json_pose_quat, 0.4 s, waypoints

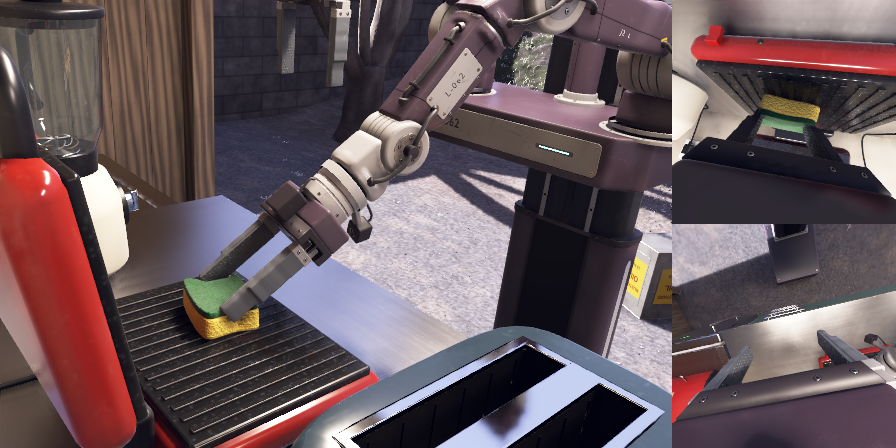R 434 -180 286, 0 0 -100, 0 100 0, 110. L 712 39 88, 77 -17 -61, 22 98 0, 69. Camera 1029 579 428, -61 -69 -38, -76 64 7
{"right": {"position": [0.434, -0.180, 0.286], "rotation": [0.001, 0.001, -1.000, 0.000], "gripper": 0.110}, "left": {"position": [0.712, 0.039, 0.088], "rotation": [0.439, 0.100, 0.891, -0.047], "gripper": 0.069}}

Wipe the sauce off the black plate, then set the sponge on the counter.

{"right": {"position": [0.433, -0.182, 0.286], "rotation": [0.000, 0.000, -1.000, 0.000]}, "left": {"position": [0.721, 0.105, 0.085], "rotation": [0.436, 0.056, 0.898, -0.026], "gripper": 0.067}}
